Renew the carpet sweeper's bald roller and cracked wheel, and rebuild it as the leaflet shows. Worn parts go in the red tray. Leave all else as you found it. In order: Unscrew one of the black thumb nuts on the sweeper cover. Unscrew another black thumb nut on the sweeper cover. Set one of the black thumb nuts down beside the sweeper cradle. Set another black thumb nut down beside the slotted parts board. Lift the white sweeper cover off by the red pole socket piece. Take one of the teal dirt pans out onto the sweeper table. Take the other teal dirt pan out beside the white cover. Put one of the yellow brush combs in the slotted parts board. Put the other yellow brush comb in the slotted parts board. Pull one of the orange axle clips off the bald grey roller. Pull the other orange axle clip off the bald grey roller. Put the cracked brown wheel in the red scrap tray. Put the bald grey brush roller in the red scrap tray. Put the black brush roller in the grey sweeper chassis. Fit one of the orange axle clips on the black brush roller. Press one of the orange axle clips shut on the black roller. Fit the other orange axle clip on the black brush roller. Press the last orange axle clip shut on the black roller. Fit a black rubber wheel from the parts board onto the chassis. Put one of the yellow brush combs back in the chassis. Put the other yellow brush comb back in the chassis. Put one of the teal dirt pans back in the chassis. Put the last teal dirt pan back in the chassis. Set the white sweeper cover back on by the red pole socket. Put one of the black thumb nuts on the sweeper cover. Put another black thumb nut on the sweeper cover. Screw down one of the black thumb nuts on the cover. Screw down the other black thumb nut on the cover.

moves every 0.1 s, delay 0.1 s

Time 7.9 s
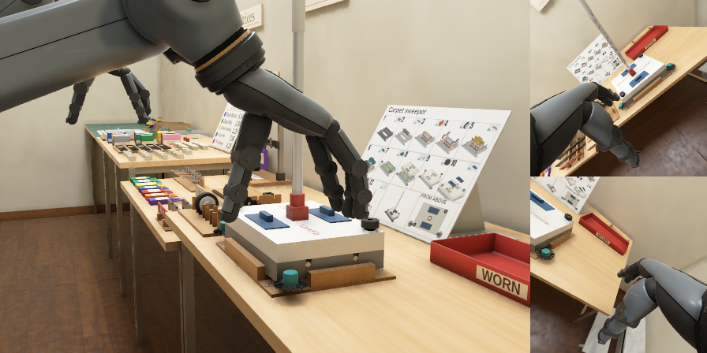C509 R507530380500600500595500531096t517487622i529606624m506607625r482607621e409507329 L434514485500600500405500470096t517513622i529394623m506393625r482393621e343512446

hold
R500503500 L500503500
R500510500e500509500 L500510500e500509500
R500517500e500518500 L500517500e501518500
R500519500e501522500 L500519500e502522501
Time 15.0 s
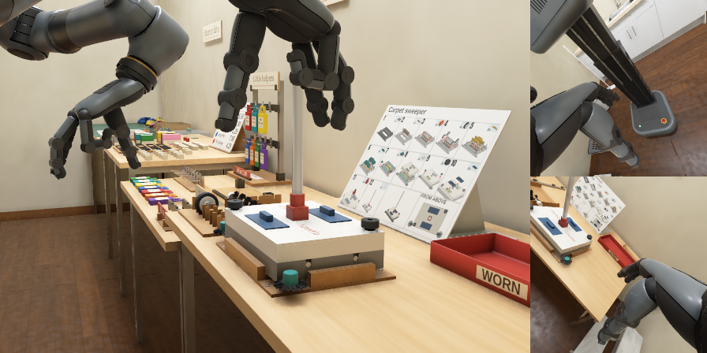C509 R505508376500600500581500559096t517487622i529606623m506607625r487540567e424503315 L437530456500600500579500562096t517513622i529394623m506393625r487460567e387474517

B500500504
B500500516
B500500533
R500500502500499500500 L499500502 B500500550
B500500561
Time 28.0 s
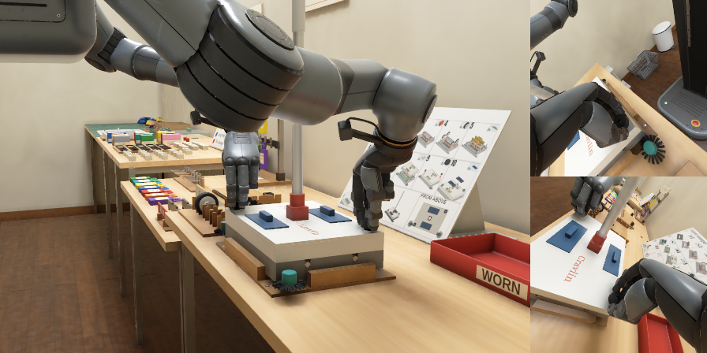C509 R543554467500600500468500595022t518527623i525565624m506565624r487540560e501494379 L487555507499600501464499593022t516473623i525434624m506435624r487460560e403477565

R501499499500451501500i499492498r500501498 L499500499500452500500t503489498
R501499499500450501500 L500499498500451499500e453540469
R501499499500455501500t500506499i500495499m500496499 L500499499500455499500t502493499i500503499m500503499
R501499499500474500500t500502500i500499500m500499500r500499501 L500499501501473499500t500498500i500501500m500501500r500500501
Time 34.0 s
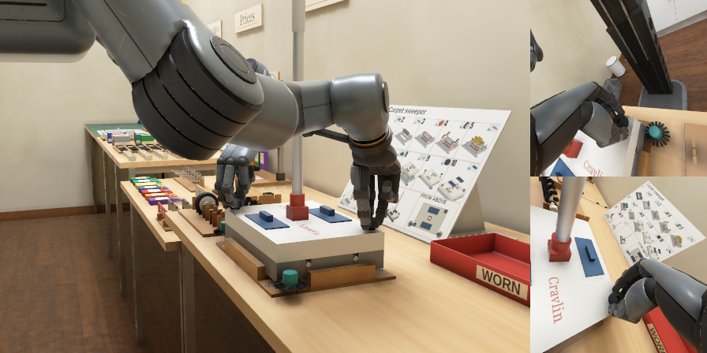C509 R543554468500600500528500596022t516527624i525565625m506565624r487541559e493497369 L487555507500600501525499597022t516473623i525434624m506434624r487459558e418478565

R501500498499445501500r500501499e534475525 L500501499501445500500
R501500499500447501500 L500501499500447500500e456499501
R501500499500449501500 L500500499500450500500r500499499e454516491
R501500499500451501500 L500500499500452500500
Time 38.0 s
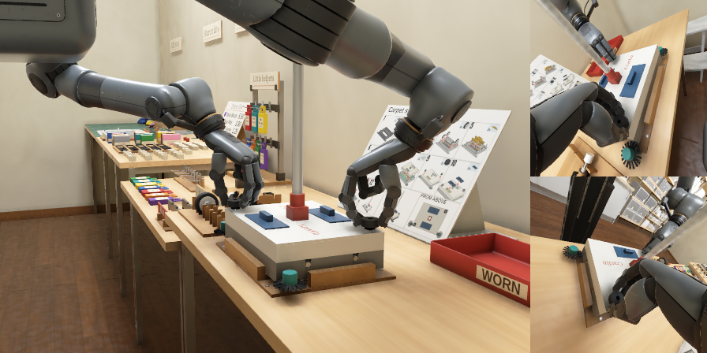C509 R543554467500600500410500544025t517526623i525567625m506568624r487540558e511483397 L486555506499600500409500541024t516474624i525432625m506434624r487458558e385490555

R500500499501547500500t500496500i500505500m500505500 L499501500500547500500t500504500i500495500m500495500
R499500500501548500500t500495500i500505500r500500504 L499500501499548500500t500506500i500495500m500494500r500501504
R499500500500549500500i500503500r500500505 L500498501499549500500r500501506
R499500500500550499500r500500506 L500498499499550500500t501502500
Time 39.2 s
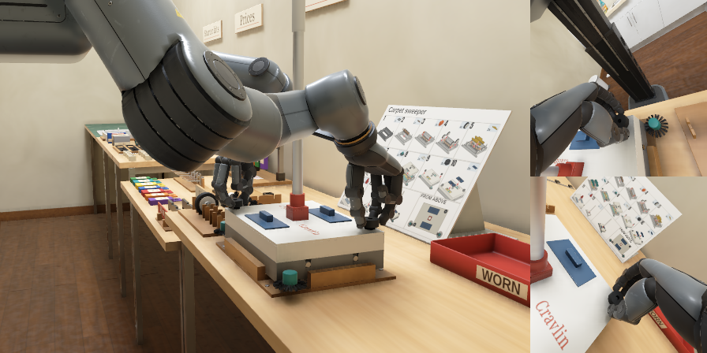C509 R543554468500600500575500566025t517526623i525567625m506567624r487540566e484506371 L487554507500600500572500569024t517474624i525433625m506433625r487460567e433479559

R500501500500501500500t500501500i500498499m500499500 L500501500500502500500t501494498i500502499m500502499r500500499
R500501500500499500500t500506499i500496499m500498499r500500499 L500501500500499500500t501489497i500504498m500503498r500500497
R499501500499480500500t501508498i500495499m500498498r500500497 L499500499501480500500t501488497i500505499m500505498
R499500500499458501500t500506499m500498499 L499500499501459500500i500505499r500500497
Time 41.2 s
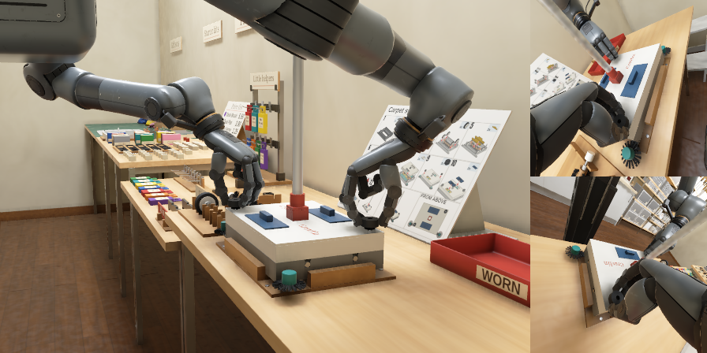C509 R543554467500600500407500536023t517527623i525566625m506565624r486543556e512481400 L487554506500600500406500533022t517473623i525435625m506434624r487458557e383494552

R500500500500503500500t500499500i500501500m500501500 L500500499500502500500t500501500i500499500m500499500r500501500
R500500500500520500500i500501500r500499501 L500501498500520501500t500501500i500499500m500499500r500501500
R500500500500539499500t500498500i500502500m500502500 L499501499500540501500t500502500i500498500m500498500
R500501499500547499500t500498500i500503500m500503500 L500500501500547500500t500502500i500497500m500497500
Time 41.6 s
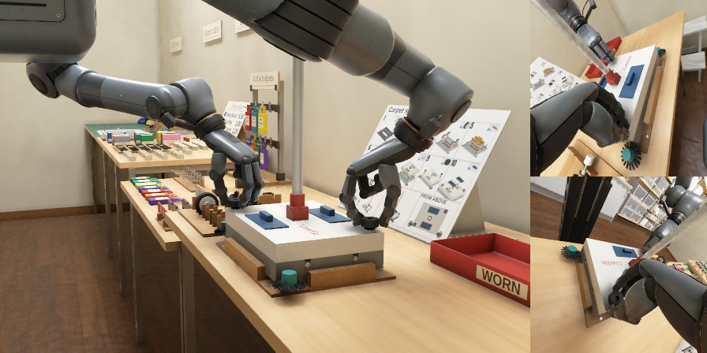C509 R543554467500600499416500554026t517525624i525567625m506567624r487542557e511483390 L486555506499600500414499551025t517475624i525434625m506433625r487458557e391485560

R500500499501548500500t500496500i501505500m500505500r500500501 L500500502500547500500t500505500i501493500m500494500r500500502e545465523
R500500499501549500500i500505500m500505500r500499505 L500500501500549500500r500501505
R499500500501550499500i500503500r500499505 L499498500499551500500i500496500m500497500r500501505
R498501501501551499500r500499506e472520469 L500498500498552501500t500501500i500499500r500501506
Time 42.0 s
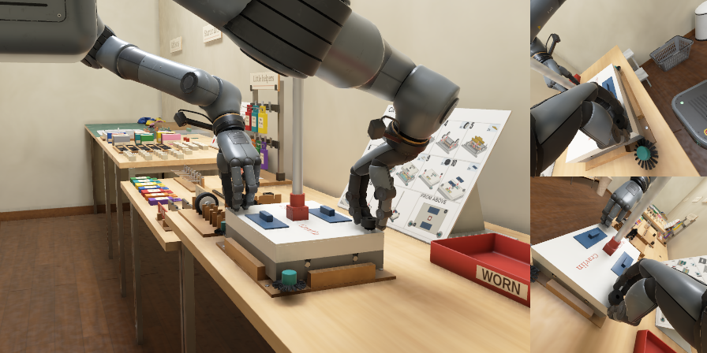C509 R544554467500600499473501596034t517521623i526573625m506572624r487541560e504487371 L487555507501600502469499595035t517479624i526427625m506427625r487459560e409475566

R498500502501551499500r500499505 L500499500499552501500r500500505
R499499502501550499500t500505500i500495500m500496500r500500504e464535493 L500499500499551501500t500494500i500504500m500504500r500500504
R499499501501552499500i499494500 L501499500499552501500i499505500m500505500
R499500501501548499500t500505500m500496500r500500501 L501499500500548501500t500494500i499505500m500505500
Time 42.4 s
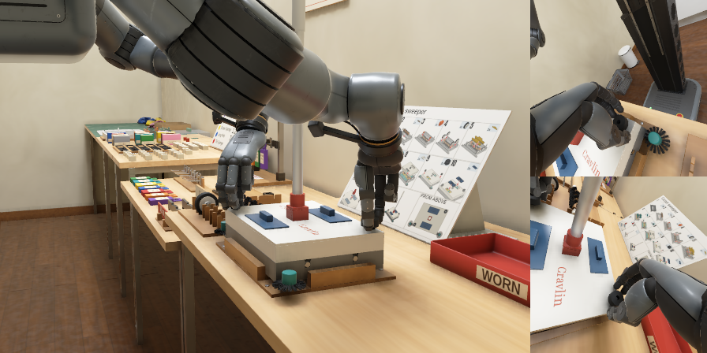C509 R543554467499600499537501593034t517522623i526572625m506572624r487540566e493496367 L487554507501600500534499594035t517479624i526427625m506428625r487460566e423478564

R499499501501529498500t500504500i499494500m500495500 L500499500500529500500t500500499i499506500m500505500
R499500500500511499500t500501500i499494500 L500500500500511500500t500501500i499506500m500505500
Rt500499500i500499500m500495500 Li500501500m500505500
R500501500500501500500t501503499i500497499m500499499 L500500500501501500500m500505500
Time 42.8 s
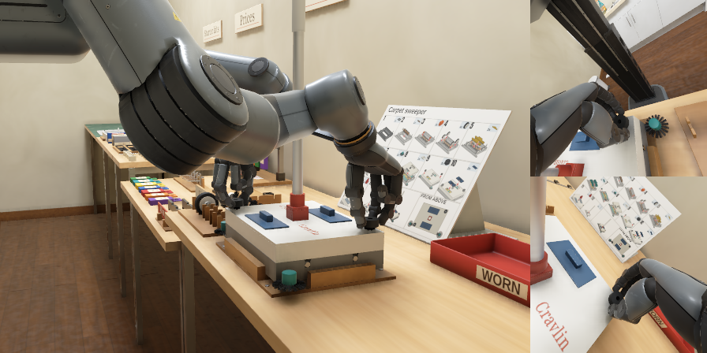C509 R543554468500600501575500566024t516526624i525566625m506567625r487540567e483506371 L487554507500600500572500569025t517475623i525434625m506434625r487460566e433479560

R500501500500501500500t501508498i500496498m500498498r500500498 L500500500501502500500t500497499i500504499m500501499
R500501499499495500500t501511498i500494498m500496498r500500497 L500500500500495500500t501492498i499507498m500503498r500500498
R500500499499473500500t501508499i500495499m500497499 L500500500500473500500t501489497i499508498m500504497r500500497
R500500499500454500500r500500497 L500500500500454500500t501493499i500505499m500503499
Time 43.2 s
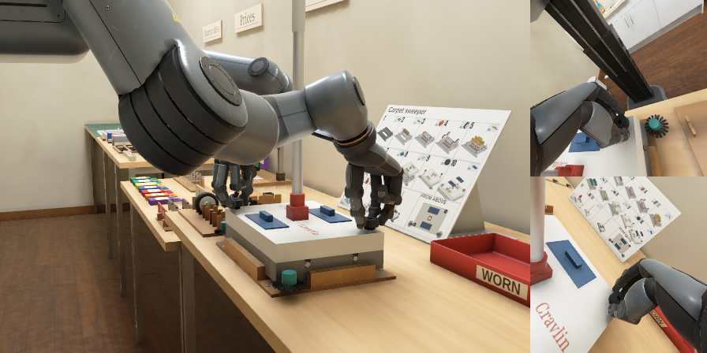C509 R543554468500600500570500572022t517527623i525565625m506566624r487540564e486503369 L487554506500600500567499574022t517474623i525435625m506436624r487460565e430479561

R500500499500449500500t500508498i500494499m500496499r500500497 L499500500500449500500t501492499i500506499m500503499r500500497
R501501498500449501500t500510497 L499500500500449500500t502491498m500504499r500500497
R502501498500450501500i499493498m500495499r500500497 L499500500500450500500t502489497i499507498e459488511
R502500499500450501500 L499501500500450500500r500500497
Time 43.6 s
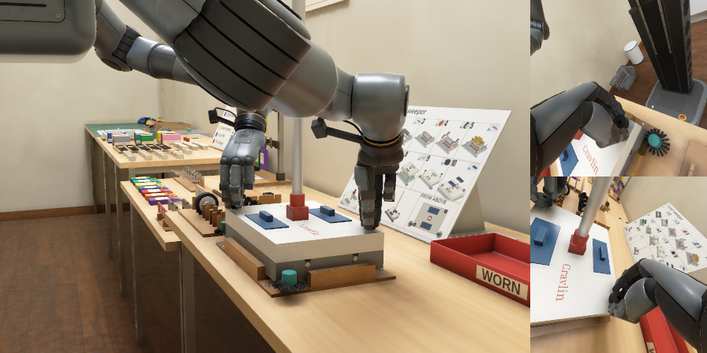C509 R543554467500600499511501599021t517528623i525565625m506566624r487540561e499490367 L487554506500600501507499600022t516474623i525435625m506437624r487459562e416478565

R502500499500450501500r500501497 L499501499500450500500t503490498e457501500
R501500499500451501500 L499500499500451500500r500499497e452518490
R501500499500451501500 L499500499500451500500
R501500499500449500500t499509498r500501498 L499500499500450499500e452543466
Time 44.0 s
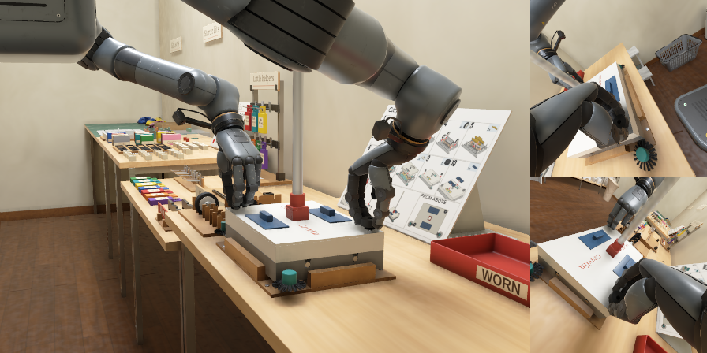C509 R543554467500600500435500576021t517528623i525565625m506566624r487541558e510483386 L487554507499600500432499573021t516474623i525435625m506436624r487459558e394482562

R501499499500457500500t499505499i500496499m500497499r500501499 L499500500500457499500t502494499i500504499m500503499
R501499499499476500500t500501500i500499500m500499500r500500501 L499500501500475499500t500499500i500501500m500501500r500500501
R501500500499499500500t501500500i500501500m500501500r500499501 L500500500501499500500t499501500i500499500m500499500
R501500500499525500500t501499500i500502500m500502500 L499501498501526500500t499502500i500499500m500498500
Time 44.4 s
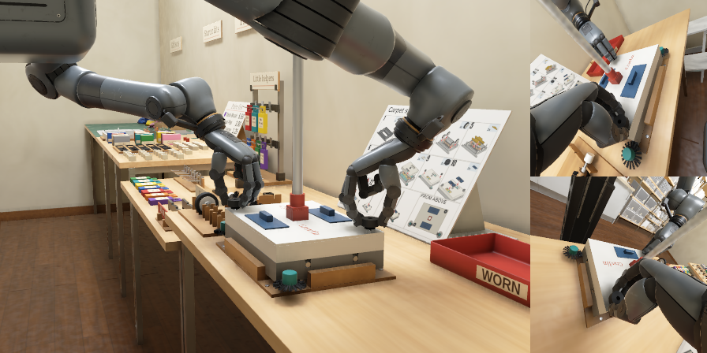C509 R543554467500600501407500537022t517527623i525566625m506567624r487542557e512481399 L487554506500600499406500533022t516474623i525434625m506436624r487459558e383493552

R500500500500542500500t500498500i500502500m500502500 L499501498500543500500t500502500i500498500m500497500
R500500500501548500500t500497500i500503500m500502500 L499501500500548500500t500503500i500498500m500497500e546457532
R500500500501548500500t500495500i501506500m500504500r500500503 L499500501500548501500t500505500i501494500m500493500r500501502
R499500500500549499500r500499505 L499499501499550501500t501505500r500501505
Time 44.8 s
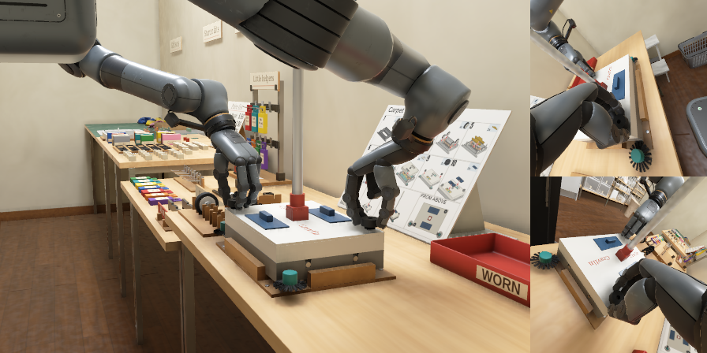C509 R543554467500600499444500583028t517525623i526569625m506569625r487541558e507485378 L487555506500600501441499581028t516477623i525432625m506433625r487459559e402476566

R498500501500551499500i500503499r500499506e476514463 L500498500499551500500t501502500r500501506
R498500502501551499500r500500505e469525473 L500498499498552500500r500500505
R498499502502550499500m500501500r500500504 L500498500499551501500r500500503
R498499502502551499500t500505500i500496500m500495500 L501499500499552501500t500494500i499506500m500505500r500500502
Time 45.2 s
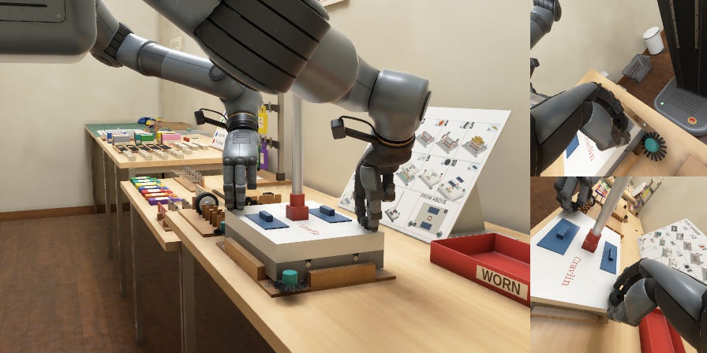C509 R543554467499600499516501599035t517521623i526573624m506573625r487540565e496494367 L487554507501600500512499599037t517480623i526427625m506427625r487460565e420477565

R499500502501553499500t500504500 L501499499500554500500t500495500
R500499501501543499500t500504500m500495500 L501499499500543500500t500495500i499507499m500505500
R500499501500522499500t500503500i500496500m500495500 L500500500500522501500t500496500i499507499m500505500
R499500501500507499500t499503500i500496500m500495500 L499500500500507501500i500502499m500505500
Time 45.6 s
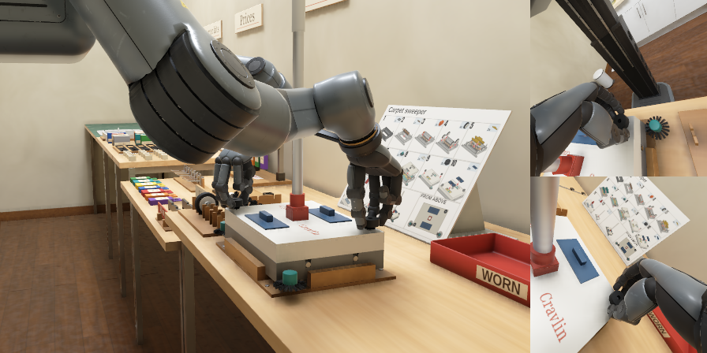C509 R543554467499600501571500571027t517525623i526570624m506568625r487540566e485505370 L487554507501600500568499573027t517475623i525432625m506432625r487460566e432479560

Rt499500500i500496500m500495500 L500500500500502500500t500501500m500505500
R499500500500501500500t500498500i500496500m500500499 L501500500500502500500t501497499i500502499m500501499
R500501500499501500500t501504500i500499500m500498499 Lt501492498i500505499m500503498r500500498
R500501500499489500500t501509498i500498499m500496498r500500498 L500500500500488500500t501491498r500500497
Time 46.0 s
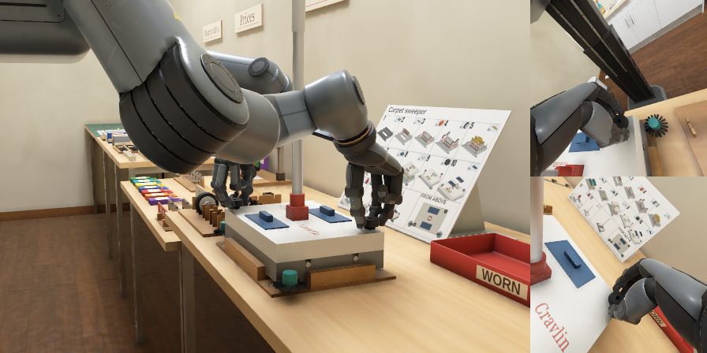C509 R543554468500600501576500565025t516525623i525566625m506566625r487540566e484506371 L487554507500600500573500568024t517474623i525434624m506434625r487460566e434479559

R499500500500466500500t501511498i500497499m500494498r500500497 L499500499501466500500t500493499
R500500500500451500500t500508498m500496499 L499500499501452500500r500500497
R500500499500449501500i500496499m500495498r500500497e538460495 L499500499500449500500r500500497
R501500499500450501500t500509498i500495499r500500497 L499500500499450500500t501491498
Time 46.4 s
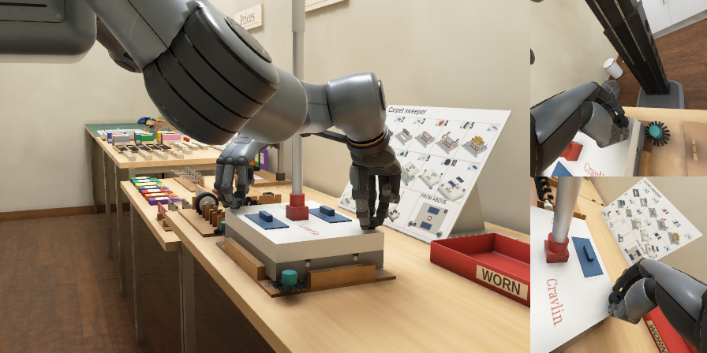C509 R543554467500600499533500594022t517527623i525566624m506564624r487540564e496493366 L487554506500600501529499596022t516474623i525435624m506434624r487460563e419478564

R501500499500450501500t500510498m500494498 L500500500500450500500t501490497i500504499m500504498r500500497
R501499499500450501500r500500497 L500501500501450500500t502489497i500505499m500505498
R500499499500450501500 L500501499500451500500t502490498r500499497e457506497
R500499499500451501500r500501497 L500500499500452499500e453521487
